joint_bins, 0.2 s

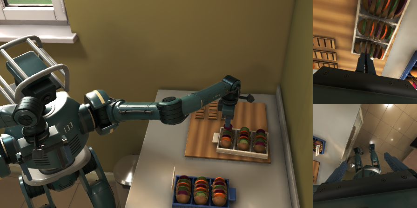R joints 152 18 -110 85 -33 100 -119, 347 -57 377, 0 0 -100, 0 -100 0, 110. L joints 110 28 93 74 68 82 -55, 261 690 109, -2 1 -100, 71 -71 -2, 4. Torso joints 339. Base. Camera 1137 -95 1136, -70 36 -62, 50 86 -7

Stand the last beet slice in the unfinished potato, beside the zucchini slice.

128 128 128 128 128 128 128 255 125 129 132 129 130 124 127 12 128 128 128 128
